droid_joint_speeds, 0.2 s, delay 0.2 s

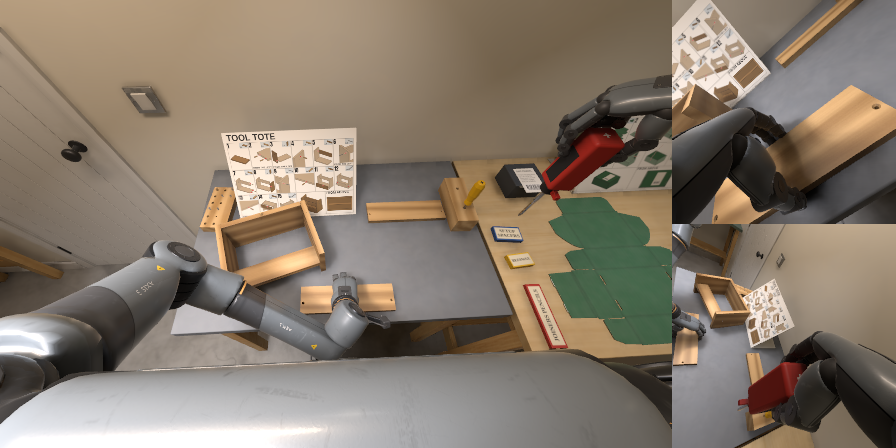R joints -10 69 42 121 102 -94 -25, 419 -421 493, 2 -3 -100, 68 73 -1, 36, tips 10 20 123, 26 72 124, 6 73 124, -14 43 57. L joints 46 19 -116 94 0 -78 127, 337 -49 17, 1 1 -100, -100 0 -1, 74, tips 16 -4 124, 28 -93 125, 6 -94 125, -17 -94 121. Torso joints 921. Base. Head -2 58. Camera 120 -4 781, 53 -2 -85, -4 -100 0

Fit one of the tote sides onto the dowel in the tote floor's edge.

[0.00, 0.00, 0.00, 0.00, 0.00, 0.00, 0.00, 0.78, 0.000, 0.000, 0.000, 0.000, 0.000, 0.000, 0.000, 0.000, 0.000, 0.000, 0.000, 0.000, 0.04, 0.07, 0.05, 0.18, 0.02, -0.10, -0.05, 0.38, 0.000, 0.000, 0.000, 0.000, 0.000, 0.000, 0.000, 0.000, 0.000, 0.000, 0.000, 0.000, 0.000, 0.000, 0.000, 0.00, 0.00, 0.00]
